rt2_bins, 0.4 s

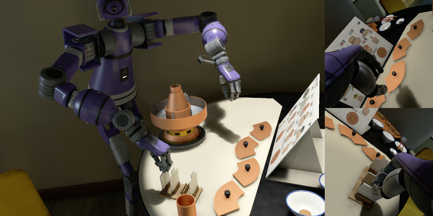R 569 -267 103, 6 2 -100, 94 34 6, 0, tips 15 39 125, 24 53 126, 6 54 125, -10 40 65. L 560 162 216, 0 0 -100, -96 29 0, 29, tips 15 -25 124, 24 -69 125, 6 -69 125, -10 -40 66. Base. Camera 1248 -812 712, -70 60 -40, 69 71 -14

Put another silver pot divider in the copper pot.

0 126 131 156 128 128 128 255 129 131 127 128 126 127 128 125 127 128 128 126 128 128 128 128 128 128 178 128 128 128 128 128 128 128 128 128 128 128 128 128 128 128
